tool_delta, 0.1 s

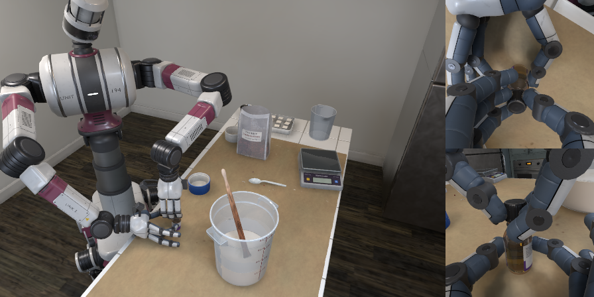R -161 839 798, 97 14 19, 19 1 -98, 24, tips 0 -24 145, 23 78 145, 0 18 144, -23 78 145. L -160 792 803, 2 100 -1, 2 1 100, 11, tips 0 12 143, 23 -11 146, 0 -16 145, -23 -11 148. Camera 874, 0 56 83, 100 -1 0

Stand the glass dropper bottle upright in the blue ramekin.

R499500500501500500485t500526489i500501500m500470487r500501500 L500500501500501501489t500480490i500500500m500531482r500502499
